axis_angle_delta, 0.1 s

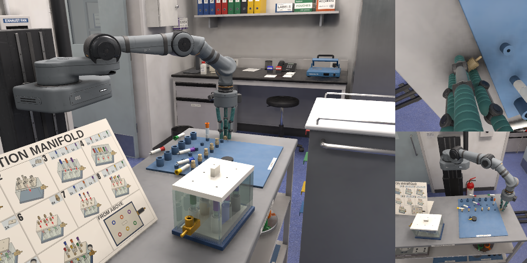R 494 478 14, 0 0 -100, 31 -95 0, 23. Base. Camera 971 -876 509, -39 87 -31, 91 40 -3

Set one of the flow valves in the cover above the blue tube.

position: 0.0 0.0 0.0; rotation: 0.36 -0.93 0.01 0.5; gripper: 0.1
base: 0.0 0.0 0.0
